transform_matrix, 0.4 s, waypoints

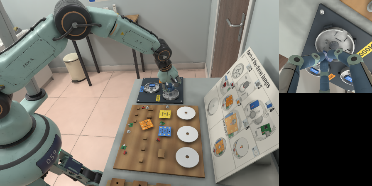R 521 408 47, 12 28 -95, -99 3 -12, 9, tips 0 -10 144, 14 5 146, -13 4 146. Base. Camera 592 -345 617, -24 75 -61, 97 20 -14
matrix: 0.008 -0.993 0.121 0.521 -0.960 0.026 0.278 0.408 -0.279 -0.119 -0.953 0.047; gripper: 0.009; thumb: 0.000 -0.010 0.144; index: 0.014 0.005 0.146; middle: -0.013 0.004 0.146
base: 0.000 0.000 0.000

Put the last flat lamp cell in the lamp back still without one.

matrix: 0.008 -0.993 0.121 0.521 -0.960 0.026 0.278 0.408 -0.279 -0.118 -0.953 0.040; gripper: 0.000; thumb: 0.000 -0.008 0.144; index: 0.005 0.003 0.142; middle: -0.003 0.002 0.142
